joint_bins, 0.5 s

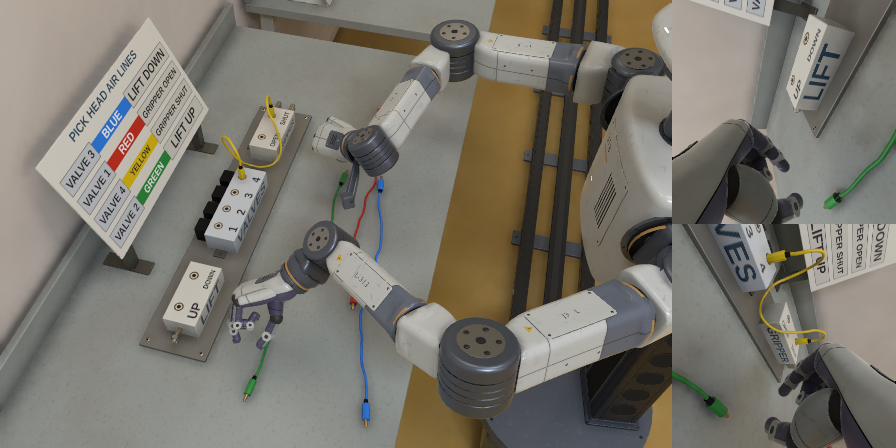R joints 83 21 -88 90 33 -115 60, 608 -179 86, -12 -63 -77, 96 -27 7, 14, tips 15 27 124, 15 68 126, 7 44 74, -10 40 66, -22 39 60. L joints 99 35 -112 87 41 -73 48, 702 280 89, 14 62 -77, -99 12 -8, 14, tips 15 -27 124, 15 -68 126, 7 -43 74, -10 -40 66, -21 -40 59. Torso joints 587. Base. Camera 480 794 1099, 8 -61 -79, -99 -13 -1

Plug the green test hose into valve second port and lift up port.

140 110 94 116 145 129 121 37 128 128 128 128 128 128 128 128 128 128 128 128 128 128 128 126 134 112 130 112 131 110 38 128 128 128 128 128 128 128 128 128 128 128 128 128 128 128 128 128 128 128
